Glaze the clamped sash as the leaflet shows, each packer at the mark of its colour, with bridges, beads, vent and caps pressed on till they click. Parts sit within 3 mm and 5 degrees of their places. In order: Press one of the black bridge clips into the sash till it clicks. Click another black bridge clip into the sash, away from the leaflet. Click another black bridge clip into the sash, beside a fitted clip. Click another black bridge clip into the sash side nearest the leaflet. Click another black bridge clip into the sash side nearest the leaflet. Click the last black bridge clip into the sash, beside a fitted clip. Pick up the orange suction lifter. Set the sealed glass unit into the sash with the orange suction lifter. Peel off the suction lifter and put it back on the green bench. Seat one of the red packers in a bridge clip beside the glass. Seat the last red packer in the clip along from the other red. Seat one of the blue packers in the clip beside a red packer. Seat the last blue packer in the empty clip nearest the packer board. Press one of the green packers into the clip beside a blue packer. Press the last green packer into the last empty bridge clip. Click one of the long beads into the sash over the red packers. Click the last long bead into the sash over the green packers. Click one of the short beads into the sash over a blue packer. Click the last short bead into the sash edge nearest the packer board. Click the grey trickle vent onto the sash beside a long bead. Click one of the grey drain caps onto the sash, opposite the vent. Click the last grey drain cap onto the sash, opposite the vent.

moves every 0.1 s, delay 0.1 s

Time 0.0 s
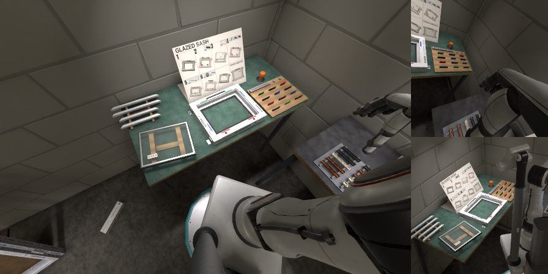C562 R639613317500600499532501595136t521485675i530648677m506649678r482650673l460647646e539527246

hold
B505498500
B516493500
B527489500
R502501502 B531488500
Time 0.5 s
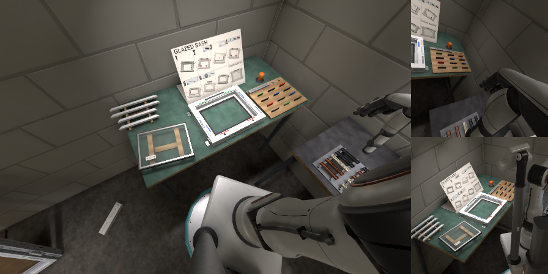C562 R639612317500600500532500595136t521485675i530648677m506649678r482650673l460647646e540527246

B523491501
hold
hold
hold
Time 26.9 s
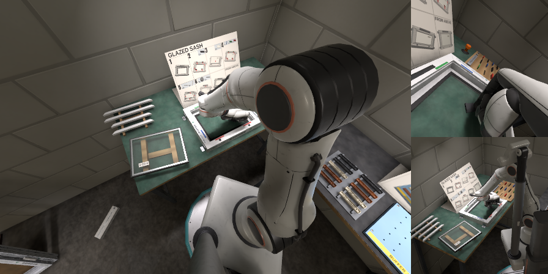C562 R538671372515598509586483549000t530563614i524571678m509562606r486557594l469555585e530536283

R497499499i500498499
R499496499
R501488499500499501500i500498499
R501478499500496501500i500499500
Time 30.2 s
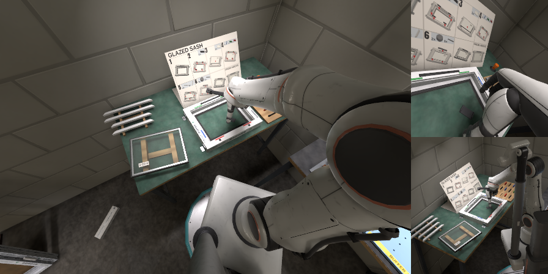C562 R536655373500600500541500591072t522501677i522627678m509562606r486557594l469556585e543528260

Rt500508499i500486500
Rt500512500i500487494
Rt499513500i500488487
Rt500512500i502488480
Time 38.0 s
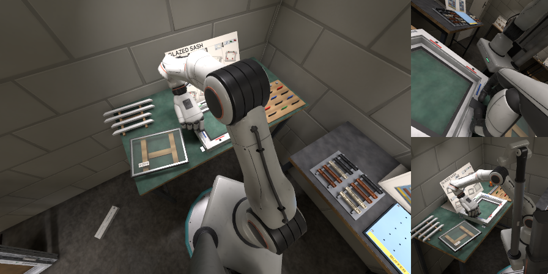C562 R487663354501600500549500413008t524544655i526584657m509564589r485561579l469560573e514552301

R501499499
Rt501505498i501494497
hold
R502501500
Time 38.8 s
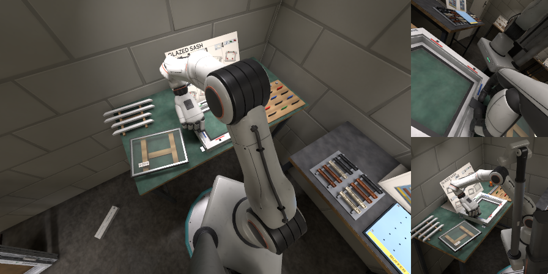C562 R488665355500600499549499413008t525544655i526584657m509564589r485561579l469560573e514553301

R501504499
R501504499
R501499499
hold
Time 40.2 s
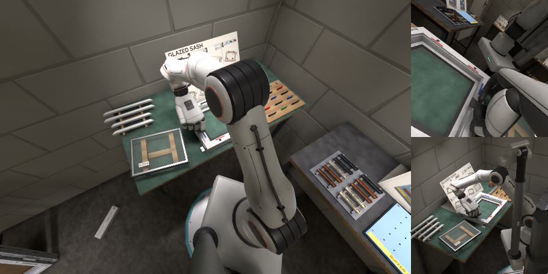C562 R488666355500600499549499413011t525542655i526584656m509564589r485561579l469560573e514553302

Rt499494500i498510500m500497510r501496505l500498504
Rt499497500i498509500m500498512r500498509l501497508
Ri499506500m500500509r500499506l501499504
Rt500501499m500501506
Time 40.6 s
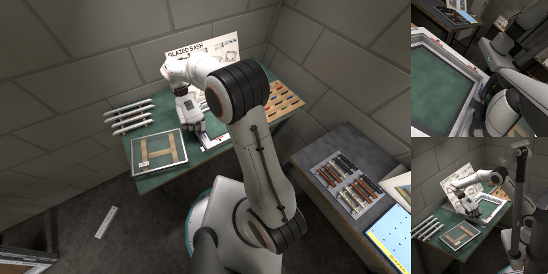C562 R488666355500600499549499413020t524536655i524595656m509561600r486558587l469557579e514553302

R500498499m500501504r500500503l500500502
R500494499t500501500r500500503
R501488499i500499500r500500503l500500502
R501483499r500500503l501500502
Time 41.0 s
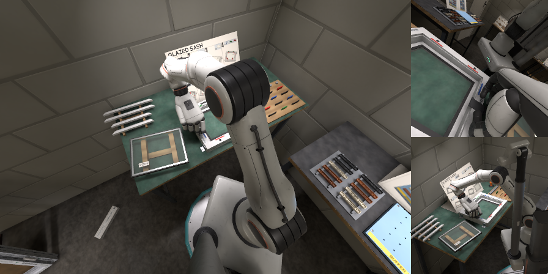C562 R488664355500600499549499413021t524537655i524597656m509562605r486557591l469556582e514552301

R501480499i500498500l501500502
R501481499
R500485499l501499501
R500492499
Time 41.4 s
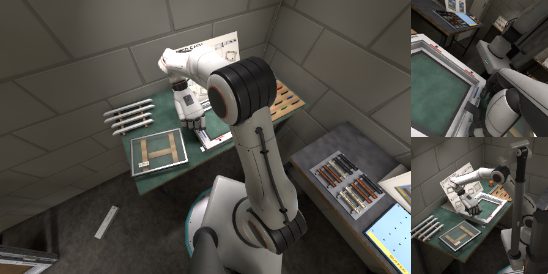C562 R488656355500600500549500413020t524538655i524596656m509562605r486557593l470556584e516550299

Rl500499501
R501500499
hold
Ri500501501
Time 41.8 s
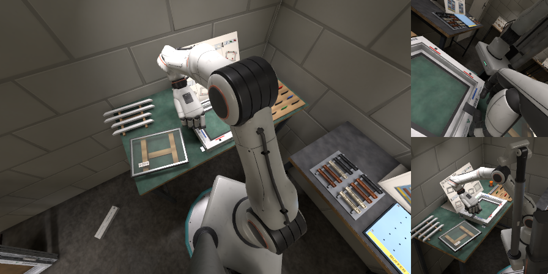C562 R488655355500600499549499413019t524538655i524596656m509562605r486557594l469555585e516550299

Rt500495507i498508510
Rt500479519i497526520
Rt501460521i498542519
Rt501458512i500536509
Rt497468501i501524499
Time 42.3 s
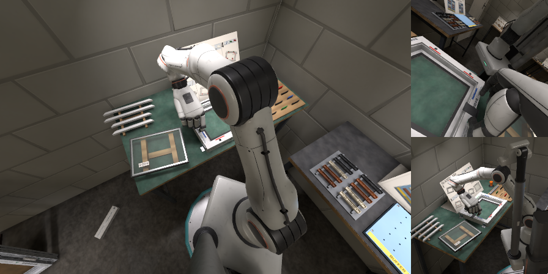C562 R488655355500600499549499413069t524507677i521633679m509562605r486557594l469555585e516550299

hold
hold
hold
hold
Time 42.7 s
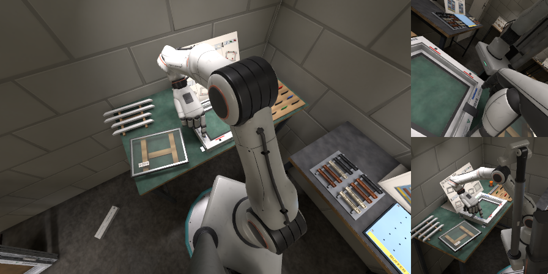C562 R488655355500600499549499413099t521485675i521648676m509562605r486557594l469555585e516550299

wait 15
R501498499502491501500t500502501i500498501
R501497499504480502500t500506502i500494502
R501497497506472502500t500507502
R501496498507467503500i500494501
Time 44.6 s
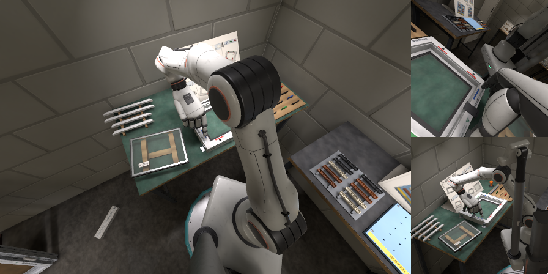C562 R488655355498600503565504425094t521488676i521644678m509562605r486557594l469555585e516546293

R502496499507464504500t500505500i500495500
R502496499506465505500t500506500i500493500
R503496500505465506500t500509500i500496500
R503495500504465506500t500505500i500494500
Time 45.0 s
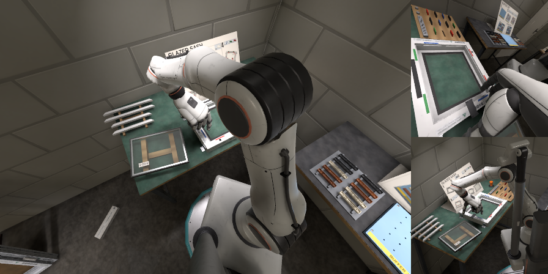C562 R488654355487599508594515469081t521496677i522636678m509562605r486557594l469555585e521537280

R503495500503464506500t500507500
R502496501502464506500i500494500
R502497502502465506500t500509500
R502497503501465505500t500504500i500494500
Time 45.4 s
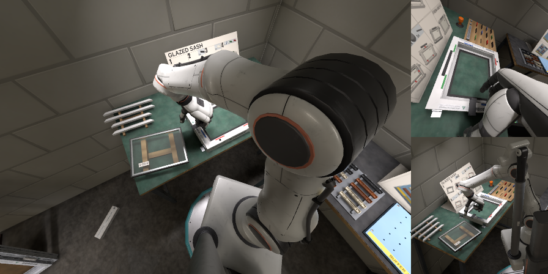C562 R488652356474597500594525524070t521504677i522629678m509562605r486557594l469555585e530531269

R501497502501466504500t500508500i500491500
R501497503501465504500t500504500i500493500m500500499r500500499l501500499
R501497503500465504500t500499500i499500500m500499500r500500501l501500500
R501497503500465504500t500502500i500497500
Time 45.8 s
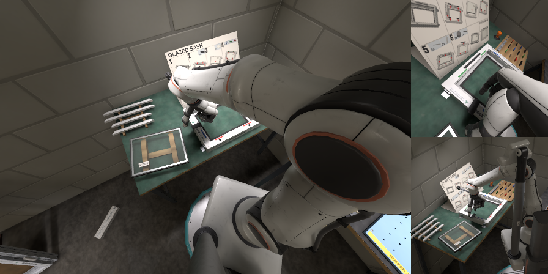C562 R487652356472595484566531568058t521511677i522621678m509562605r486557593l470555584e536529263

R500498502501466503500t500507500i500496500m500500501r500500501
R500498502502468502500t500509500
R499498502502469502500t500508500i500496500
R499498502501471503500t500503500i500496500
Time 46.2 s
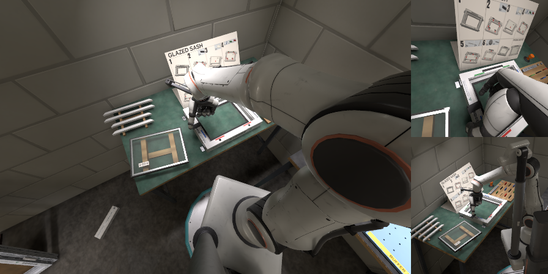C562 R487651356480594472522533592051t521518677i521618678m509562606r486557594l470555585e539529262

R500499501501472503500t500502500i500496500
R500500501502472503500t500503500i500495500
R499499501502472503500i500495500
R499499501502472503500t500501500i500498500
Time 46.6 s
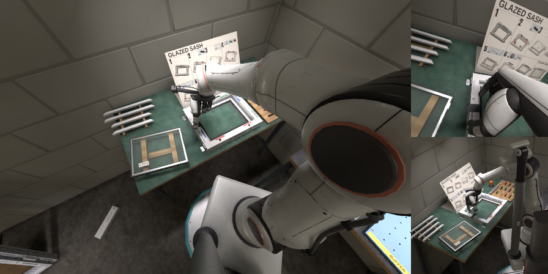C562 R487651357492594467479531593044t521521677i521612678m509562606r486557594l470555585e539529265

R499499500502472503500t501510499i501490499m500500497r500500497l500501498
R499500499502472504500t500503500i500498500m499500500r500500499l500501500
R499500500502472505500t500505499i500494499m500500499r500500499l500500499
R499501500502472506500t499497500i499503500m500500502r500500501l500500501
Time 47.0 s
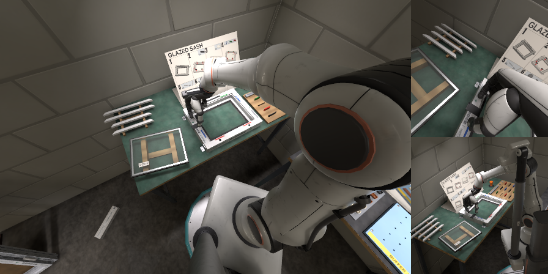C562 R487651357503595469440527576035t522527677i522606678m509562604r486557593l470556584e538530270

R499500500502470507500r500500501
R500501499501469507500t500497500m500500501
R500501499500467507500
R500501500499467508500
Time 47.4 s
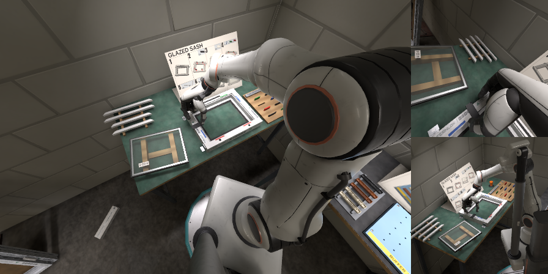C562 R487652357508596475410518540038t521525677i521608678m509562606r486557594l469556584e537533279

R500502500498466509500
R500502500497466509500
R500502500496466508500
R500502500495466507500
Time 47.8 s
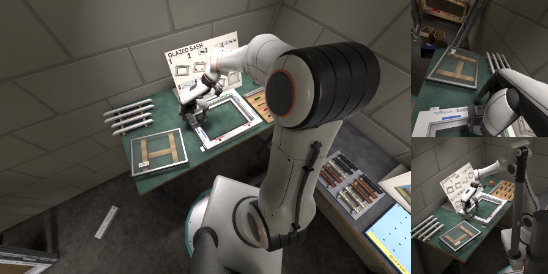C562 R487653358508597478401506489039t521524676i521608678m509562606r486557594l469556584e535541293

R499502500495471505500
R499501500496480503500
R500500499496488501500
hold
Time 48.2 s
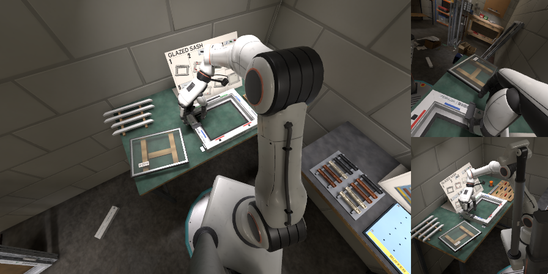C562 R487654358510597477412498453039t521524676i521608678m509562606r486557594l469556584e531548303

R500499499499500500500
hold
R501499499499500500500t500501500
R501505500495500497500
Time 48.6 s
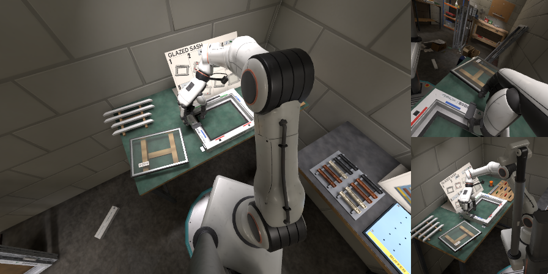C562 R486654358510597476413497451039t521524676i521608678m509562606r486557594l469556584e531549304

R500512502489500493500i500499500
R499517503486499492500t500501500
R499518503486499492500
R500514501490500494500
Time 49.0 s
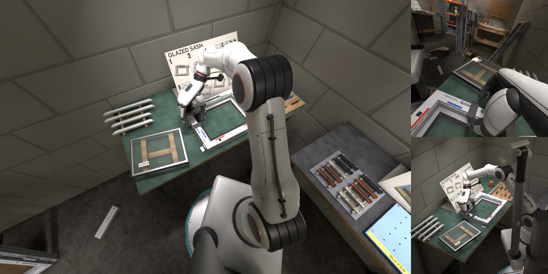C562 R487659358519590461413497451038t521525676i521607678m509562606r486557594l469556584e526561315

R501509500
R501504499
hold
hold
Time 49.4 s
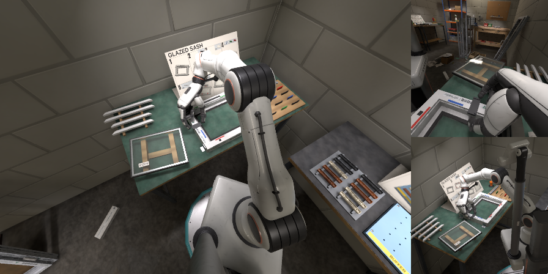C562 R487663358523586455413497451037t521526676i521607678m509562606r486557594l469556584e525565317

Rt500502500i500499500
Rt500508500i500493500
Rt500506500
Ri500496500m500500499r500500499l501500499
Rt500507499i501493499m500500496r500500496l501500497
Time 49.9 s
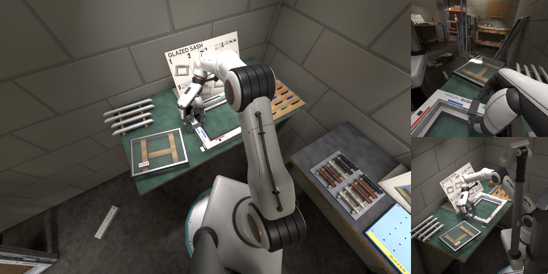C562 R487663358523586455413497451029t521531677i521602678m509562605r486557594l469556584e525565317

Rt501512498i502489498m500499495l501501496
Ri501489498m500500495r500500496
Rt501512498i501488498m500500495r500500496l501501496
Rt501512498m500500496r500500496
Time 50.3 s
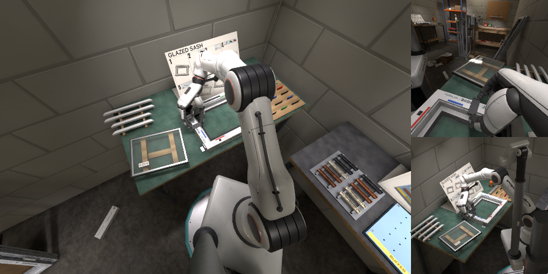C562 R487663358522586455413497451027t521533676i522601678m509562600r486557589l470557580e525565317

Rm500500496r500501496l500501497
Rm500500496r500501496l500501497
Rm500500496r500501496l500501497
Rm500500496r500501496l500501497
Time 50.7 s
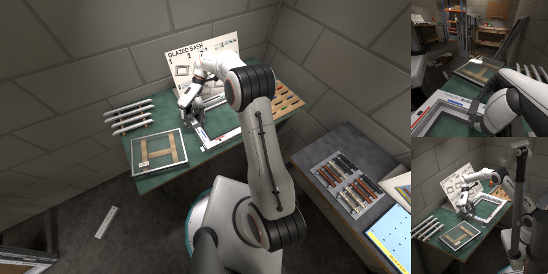C562 R487663358522586455413497451027t521533676i522601678m509562594r486558584l470558576e525565317

hold
Rm500501497r499502498l500501498
hold
R501497499m500502498r499502498
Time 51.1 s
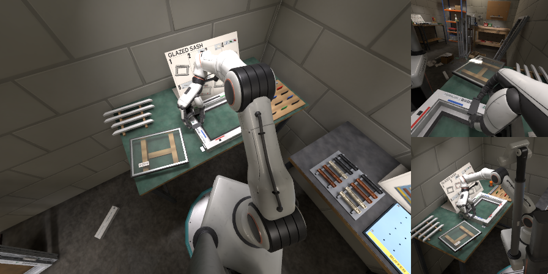C562 R487663358522586455413497451027t521533676i522601678m509563590r486560580l469559573e525565317

R501493499
R501489499
R500486498
R500483498502506499500
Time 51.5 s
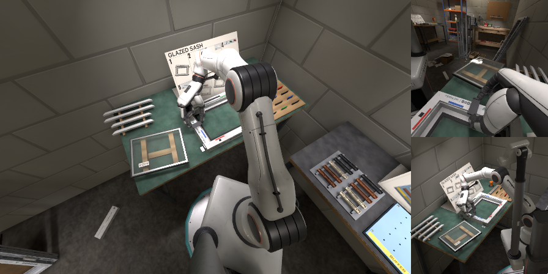C562 R487659358522587455413497451028t521533676i522601678m509564589r486560580l469560572e526563316

R501482497504514497500
R502485496506521494500
R501490496508527492500
R500493496508530492500
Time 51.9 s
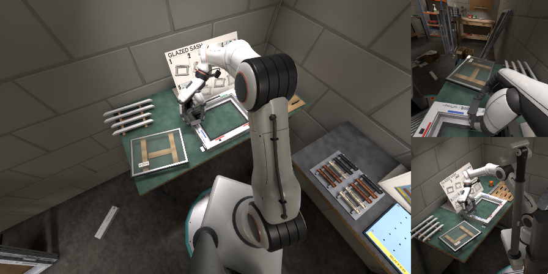C562 R487653357517588456403509480028t521533676i522601678m509564589r486560580l469560572e531551306

R500495496508531492500
R501496496507532492500
R501495496506532492500
R501496496505532492500
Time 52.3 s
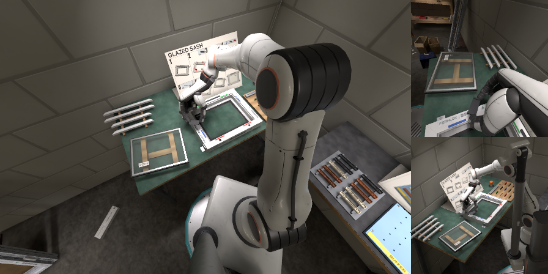C562 R486652357509590457407522528028t521533676i522601678m509564589r486560580l469560572e535539290

R500497496505532492500
R500497495504533492500
R500497495504532493500
R500498496503530494500
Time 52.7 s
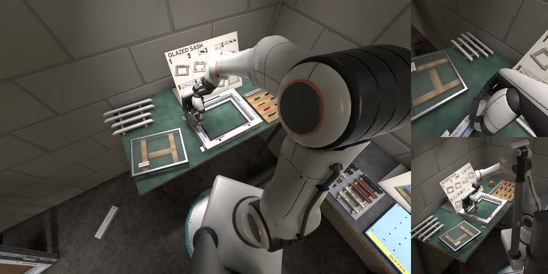C562 R486651355499591459435530569028t521533676i522601678m509564589r486560580l469560572e538532275

R501498496503528494500
R500498497502526494500
R500498497502524495500
R500499496502523495500
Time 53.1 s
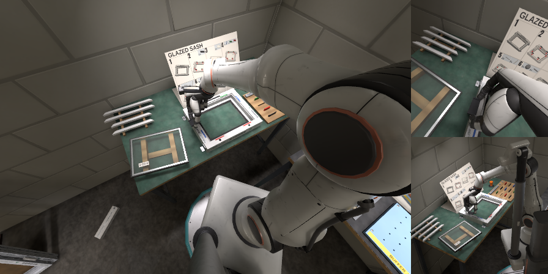C562 R485650355490593463471532590028t521533676i522601678m509564589r486560580l469560572e539529265

R500500495501524494500
R500500496501524494500t502512498
R500500497501523495500
R500499497501524494500
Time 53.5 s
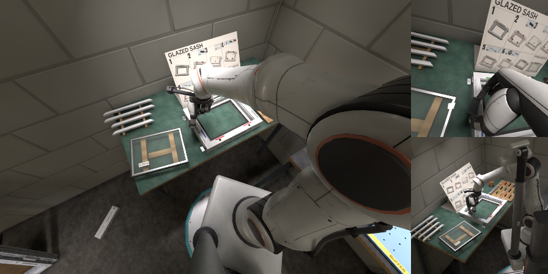C562 R485651353484594469507532594028t522533677i522601678m509564589r486560580l469560572e539528261

R500500496501526493500
R499500496501529493500
R499501496500531492500
R499501496500532491500
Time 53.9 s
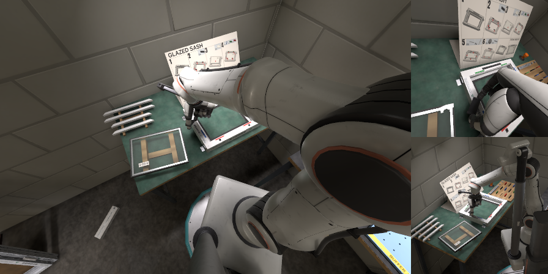C562 R484651352481596478550528582028t522533677i522601678m509564589r486560580l469560572e536529262

R499502496499532491500
R499501496498533491500
R498502496497533492500
R498502496495533492500
